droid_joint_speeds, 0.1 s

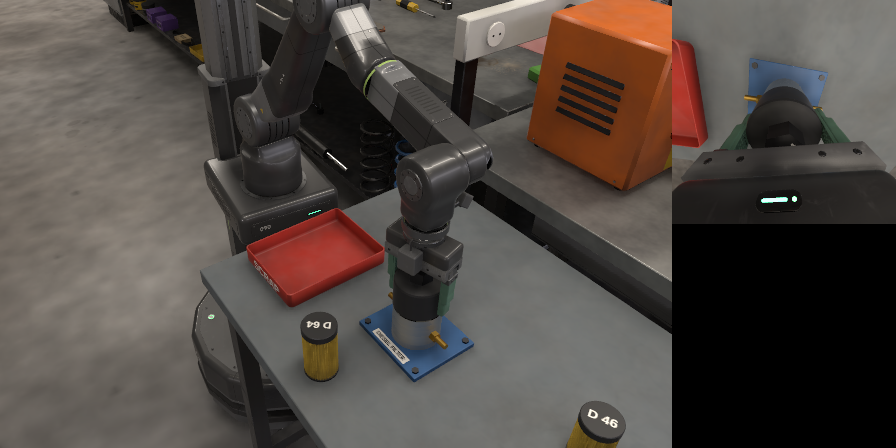R joints -7 47 59 0 74 76, 676 13 922, 0 0 -100, 93 36 0, 83. Torso joints 382. Base. Camera 1216 -396 1592, -71 35 -62, 46 89 -2

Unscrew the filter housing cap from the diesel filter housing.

[-0.03, 0.00, 0.01, -0.09, -0.01, -1.96, 0.33, 0.000, 0.000, 0.000, 0.00]
